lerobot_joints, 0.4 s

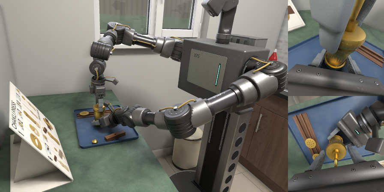R joints 107 35 -115 97 -73 12 160, 549 -289 111, 0 -1 -100, 16 99 -1, 72. L joints 66 -10 -100 65 -10 -13 -104, 549 -290 24, 32 -83 -47, -93 -36 0, 63. Torso joints 668. Camera 867 647 577, -49 -78 -38, -86 51 5
{"right_j1.pos": 106.7, "right_j2.pos": 34.6, "right_j3.pos": -115.0, "right_j4.pos": 96.7, "right_j5.pos": -73.5, "right_j6.pos": 11.6, "right_j7.pos": 160.2, "right_grip.pos": 65, "left_j1.pos": 66.2, "left_j2.pos": -9.9, "left_j3.pos": -100.1, "left_j4.pos": 65.0, "left_j5.pos": -9.7, "left_j6.pos": -13.4, "left_j7.pos": -104.4, "left_grip.pos": 57, "t1.pos": 668.1}

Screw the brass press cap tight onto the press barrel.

{"right_j1.pos": 110.7, "right_j2.pos": 33.2, "right_j3.pos": -122.3, "right_j4.pos": 97.9, "right_j5.pos": -67.2, "right_j6.pos": 14.0, "right_j7.pos": 114.8, "right_grip.pos": 65, "left_j1.pos": 66.1, "left_j2.pos": -9.9, "left_j3.pos": -100.2, "left_j4.pos": 64.9, "left_j5.pos": -9.3, "left_j6.pos": -13.4, "left_j7.pos": -104.6, "left_grip.pos": 49, "t1.pos": 670.1}
